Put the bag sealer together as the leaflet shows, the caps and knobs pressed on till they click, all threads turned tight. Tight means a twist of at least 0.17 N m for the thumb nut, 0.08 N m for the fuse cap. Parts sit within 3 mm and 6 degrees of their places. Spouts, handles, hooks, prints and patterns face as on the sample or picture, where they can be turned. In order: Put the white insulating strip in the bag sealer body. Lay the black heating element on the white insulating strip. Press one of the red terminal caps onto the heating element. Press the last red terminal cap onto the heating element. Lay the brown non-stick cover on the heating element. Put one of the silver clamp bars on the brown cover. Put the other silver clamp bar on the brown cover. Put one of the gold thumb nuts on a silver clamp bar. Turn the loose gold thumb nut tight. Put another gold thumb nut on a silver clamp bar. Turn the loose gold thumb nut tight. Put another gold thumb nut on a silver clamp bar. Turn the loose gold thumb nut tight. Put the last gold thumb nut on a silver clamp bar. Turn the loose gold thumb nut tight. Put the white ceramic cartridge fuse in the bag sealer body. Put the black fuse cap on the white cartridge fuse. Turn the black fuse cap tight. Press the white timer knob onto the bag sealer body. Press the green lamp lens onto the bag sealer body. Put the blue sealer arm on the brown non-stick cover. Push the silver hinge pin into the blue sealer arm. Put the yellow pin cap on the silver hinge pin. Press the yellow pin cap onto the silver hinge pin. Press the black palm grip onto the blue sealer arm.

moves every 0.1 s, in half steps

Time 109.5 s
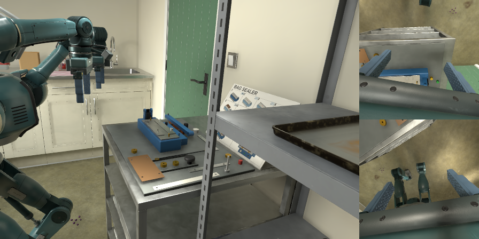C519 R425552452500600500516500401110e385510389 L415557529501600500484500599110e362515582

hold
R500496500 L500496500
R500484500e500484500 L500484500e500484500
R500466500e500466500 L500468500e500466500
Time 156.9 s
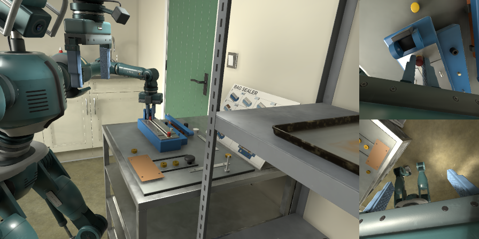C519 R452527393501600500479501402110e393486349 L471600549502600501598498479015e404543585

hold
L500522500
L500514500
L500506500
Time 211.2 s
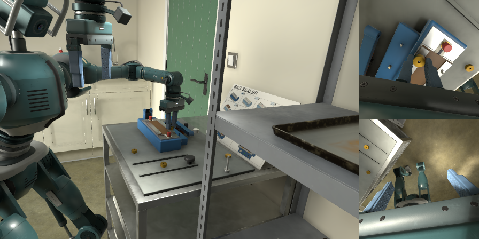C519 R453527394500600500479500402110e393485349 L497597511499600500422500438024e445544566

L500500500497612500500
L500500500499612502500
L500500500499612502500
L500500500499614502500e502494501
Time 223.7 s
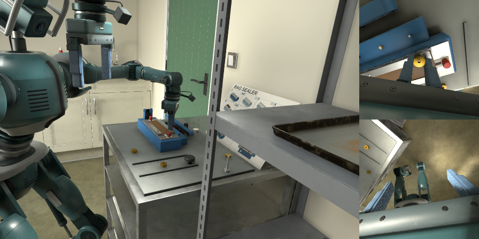C519 R453527394500600500479500402110e393485349 L497598511500600500475500403022e445544566

L500500500499612502500
L500500500497614500500
L500500500497612500500e499496502
L500500500499612502500
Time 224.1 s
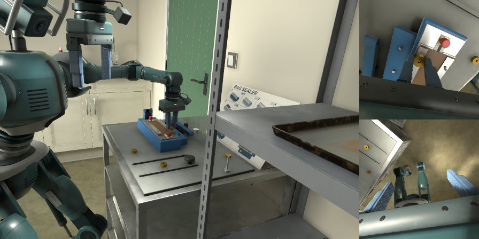C519 R453527394500600500479500402110e393485349 L497598511500600500412499452022e445544566

L500500500500612500500
L500500500500594500500
L500500500500570500500
L500500500499538502500
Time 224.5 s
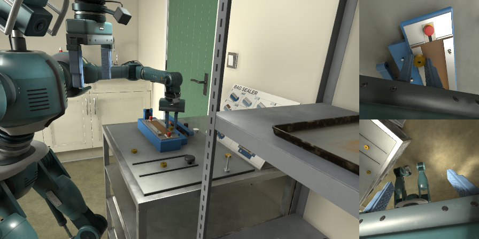C519 R453527394500600500479500402110e393485349 L497598511500600500400500509024e445544566

hold
L500500500500504500500
hold
L500500500500506500500
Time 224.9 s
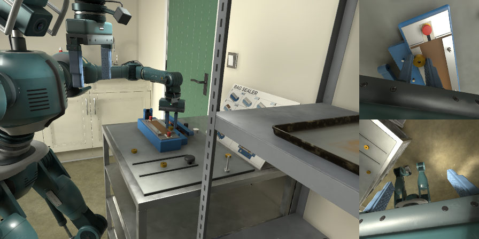C519 R453527394500600500479500402110e393485349 L497598511500600500401500512024e445544566

L500500500500528500500
L500500500500548500500
L500500500500536500500
L500500500500512500500
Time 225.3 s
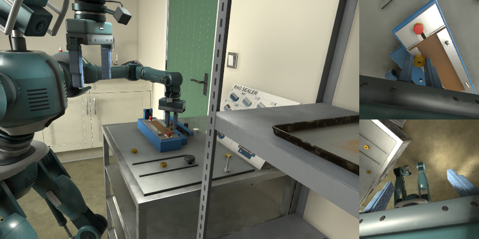C519 R453527394500600500479500402110e393485349 L497598511500600500406500535022e445544566

hold
hold
L500500500500528500500
L500500500500550500500e502492501
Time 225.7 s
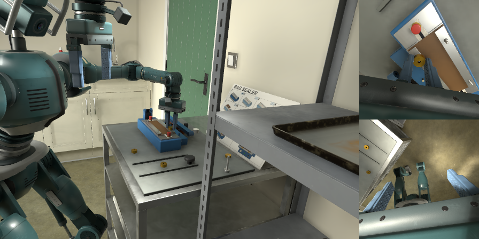C519 R453527394500600500479500402110e393485349 L497598511500600500411500546023e445544566

L498500499499540502500
L498500499499518502500
hold
hold
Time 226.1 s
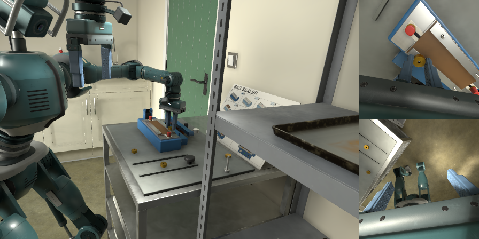C519 R453527394500600500479500402110e393486349 L497598511500600500417500556023e445543566

L500500500500502500510
L500500500500502500508
hold
hold
hold
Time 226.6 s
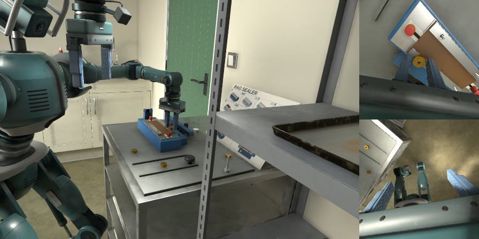C519 R453527394500600500479500402110e393486349 L497598511500600500418500557031e445543566

hold
L500492500
L500486500
L500482500
L500482500500496500509
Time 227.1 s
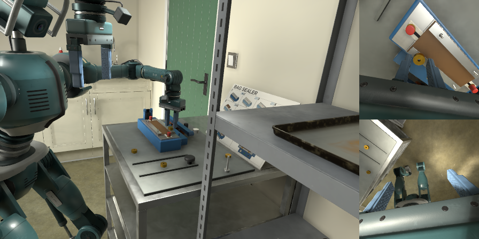C519 R453527394500600500479500402110e393486349 L497595511500600500418500557031e445542566

L500488500500474500500
L500496500500446500500
L500502500502424501500
L500502500502412501500
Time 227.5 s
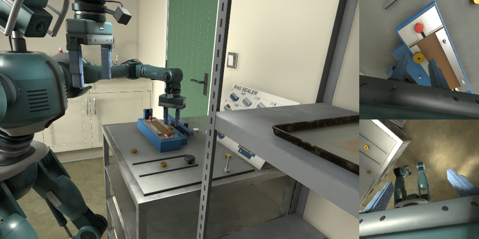C519 R453527394500600500479500402110e393486349 L497594511499600500403499525040e445542566

L500500500501408498500
L499500502501404498500
L499500502500406500500
L500500500500406500500e502496501
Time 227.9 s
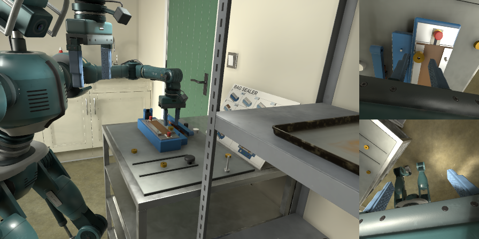C519 R453527394500600500479500402110e393486349 L497594511500600500410499457040e445543566

L500500500500404500500
L500500500500404500500
L500500500502406501500
L500500500502408501500
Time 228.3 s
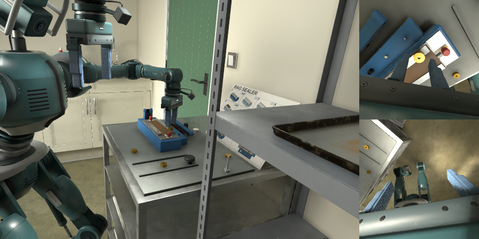C519 R453527394500600500479500402110e393485349 L497594511499600499452499412040e445543566

Re500502500 L501500498501418498500e500494500
L500498500501434498500
L498490499500458500500
L493482496500480500500
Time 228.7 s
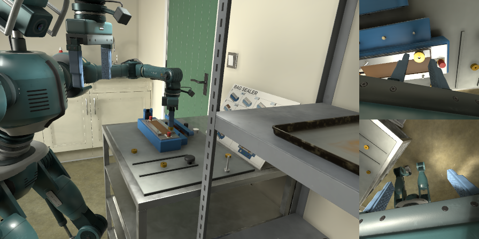C519 R453527394500600500479500402110e393485349 L497593511500600499507499400040e445542566

L482482487500486500500
L469488478500480500500
L458498469500472500500
L449506464500468500500
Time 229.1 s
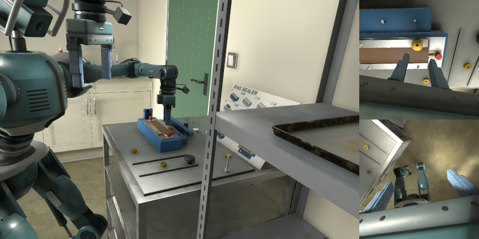C519 R453527394500600500479500402110e393485349 L491591507500600499523499403040e444541567

L446512461500466500500
L446516461500464500500
L448520463500464500500
L448522463499464502500
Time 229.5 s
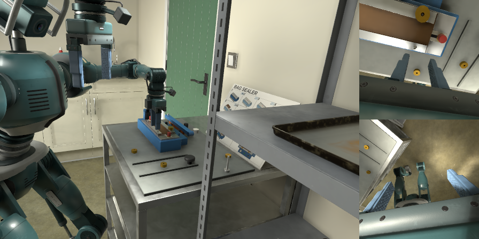C519 R453527394500600500479500402110e393485349 L479594499501600499547499412040e445542567

L448524463499462502500
L446526464500462500500
L446530464500464500500
L449536464500466500500e519506482
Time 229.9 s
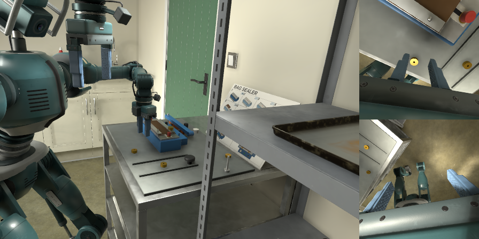C519 R453527394500600500479500402110e393485349 L467599491501600499569499428040e447545564

L458542469500470500500
L468542475500478500500
L479538487499488502500
L493528496500494500500
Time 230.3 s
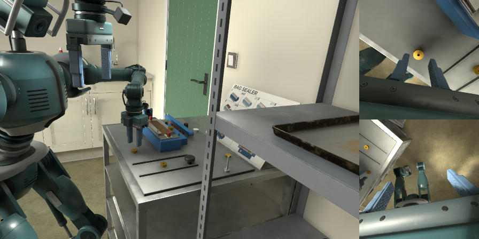C519 R453527394500600500479500402110e393485349 L460608485500600499580499440040e450547561

L500514500500498500500
L500506500
hold
hold
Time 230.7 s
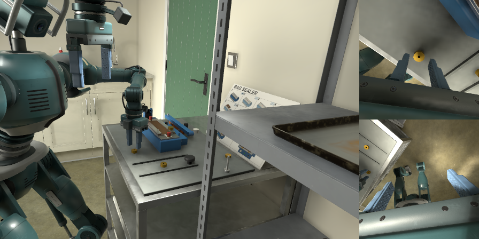C519 R453527394500600500479500402110e393485349 L460610485500600499581499441040e450548561

hold
L500504500500502500500
L500512500500504500500
L500520500
L500522500500502500500
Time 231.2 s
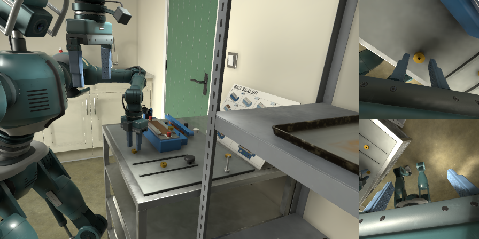C519 R453527394500600500479500402110e393485349 L460613485500600499580499440040e450549561

L500518500500502500500
L500514500
hold
hold
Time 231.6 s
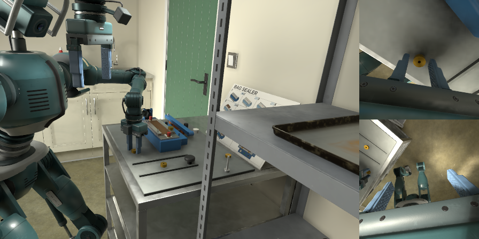C519 R453527394500600500479500402110e393485349 L460616485500600499579499439040e450551560

L502500501500500500460
hold
L500500500
hold
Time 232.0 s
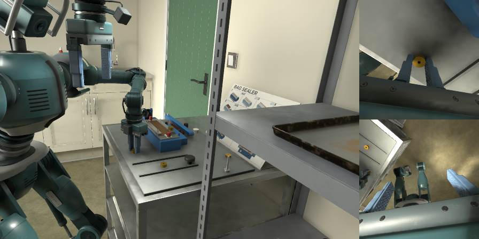C519 R453527394500600500479500402110e393485349 L460616486500600499579499439026e450551561

hold
hold
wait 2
L501486498
L501470498
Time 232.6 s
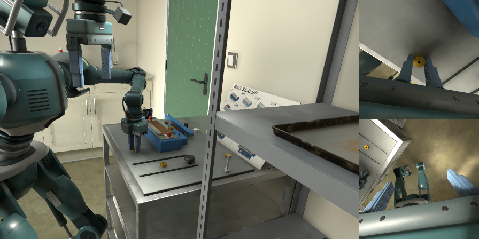C519 R453527394500600500479500402110e393485349 L460615485500600499579499439024e450550560

L500444500
L502424504500498500500
L508424518500490500500
L517438536502480501500
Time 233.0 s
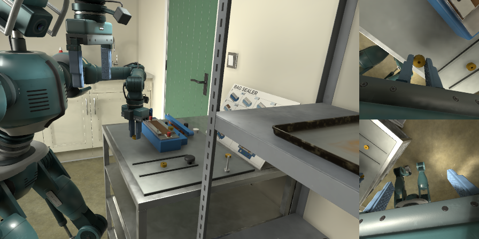C519 R453527394500600500479500402110e393485349 L461599488500600499582499443024e449545562

L522456551500470500500
L526470562500464500500
L526480568500462500500
L528486569500462500500
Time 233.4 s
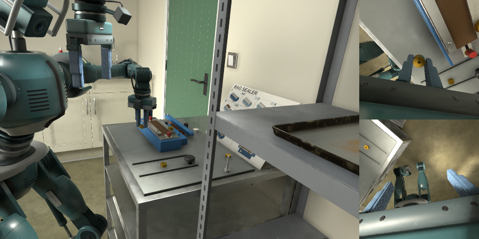C519 R453527394500600500479500402110e393485349 L467593502500600499594499467024e439543571

L529490567502462501500
L527494566502462501500
L527496566501462498500
L526496568501462498500
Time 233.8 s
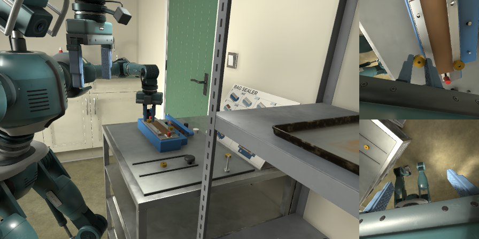C519 R453527394500600500479500402110e393485349 L473591516501600499600499495024e429542577

L528496569500460500500
L529498567500460500500
L529500567501462498500
L527502566503464500500
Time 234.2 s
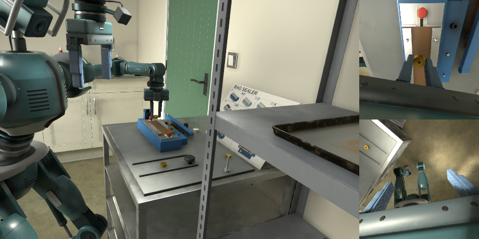C519 R453527394500600500479500402110e393485349 L479591531501600500597499524024e422542580

L524502558500466500500
L521504550500472500500
L515508534500480500500
L508510518501488498500
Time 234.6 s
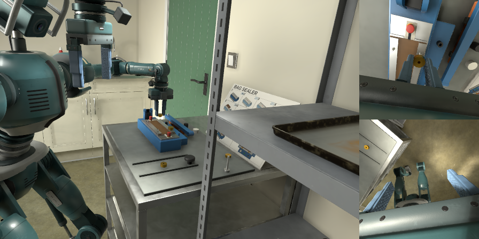C519 R453527394500600500479500402110e393485349 L483593540500600500591500542024e419542581

L502508507
hold
L500500500
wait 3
L500502500499500502500
